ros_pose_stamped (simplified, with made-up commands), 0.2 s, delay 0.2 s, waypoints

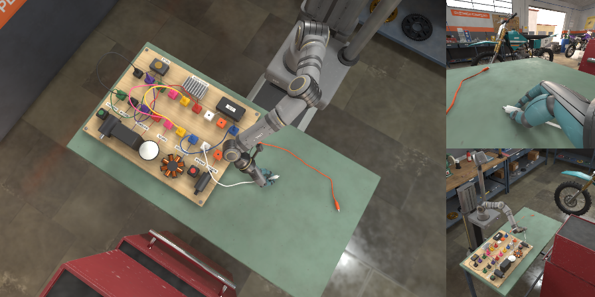R 539 147 -5, -49 52 -71, 73 69 0, 0, tips 14 31 104, 14 50 105, 5 36 57. Base. Camera 787 75 1159, -20 -12 -97, -53 85 0
pose: {position: {x: 0.5391, y: 0.1467, z: -0.0048}, orientation: {x: -0.366, y: -0.848, z: -0.152, w: 0.353}}
gripper: {position: 0.0000}
thumb: {thumb_x: 0.0143, thumb_y: 0.0310, thumb_z: 0.1040}
index: {index_x: 0.0142, index_y: 0.0499, index_z: 0.1054}
middle: {middle_x: 0.0054, middle_y: 0.0365, middle_z: 0.0573}
base: {forward: 0.0000, left: 0.0000, turn_left: 0.000}

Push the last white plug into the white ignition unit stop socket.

pose: {position: {x: 0.5391, y: 0.1467, z: 0.0012}, orientation: {x: -0.366, y: -0.848, z: -0.151, w: 0.353}}
thumb: {thumb_x: 0.0148, thumb_y: 0.0501, thumb_z: 0.0955}
index: {index_x: 0.0170, index_y: 0.0300, index_z: 0.0965}
middle: {middle_x: 0.0054, middle_y: 0.0365, middle_z: 0.0544}
base: {forward: 0.0000, left: 0.0001, turn_left: 0.000}
